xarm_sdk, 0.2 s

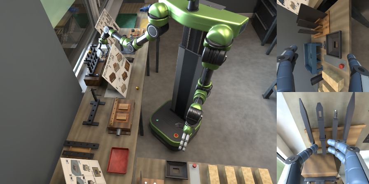R 209 -844 72, 21 18 -96, -65 76 0, 25, tips 0 -21 145, 12 20 146, -12 20 146. L 469 358 94, 78 28 -56, -50 -27 -83, 126, tips 0 75 145, 12 -74 147, -12 -74 147. Base. Camera 942 551 1214, -40 -50 -77, -73 68 -6
right.set_servo_cartesian([209.4, -843.9, 72.3, -179.8, 16.1, -139.5])
right.set_gripper_position(167)
right.move_thumb(0.0, -21.5, 145.3)
right.move_index(11.5, 20.3, 146.5)
right.move_middle(-11.5, 20.4, 146.4)
left.set_servo_cartesian([469.1, 357.8, 94.0, -124.1, -4.0, -67.7])
left.set_gripper_position(850)
left.move_thumb(0.0, 75.2, 145.4)
left.move_index(11.5, -74.0, 146.5)
left.move_middle(-11.5, -74.0, 146.6)
base.move(0.0, 0.0, 0.0)

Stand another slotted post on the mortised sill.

right.set_servo_cartesian([210.9, -842.8, 49.1, -179.9, 15.6, -139.5])
right.set_gripper_position(166)
right.move_thumb(0.0, -21.4, 145.2)
right.move_index(11.5, 20.4, 146.4)
right.move_middle(-11.5, 19.9, 146.3)
left.set_servo_cartesian([469.3, 357.8, 93.9, -124.1, -4.0, -67.7])
left.move_index(11.5, -74.1, 146.5)
left.move_middle(-11.5, -74.1, 146.5)
base.move(0.0, -0.1, 0.0)
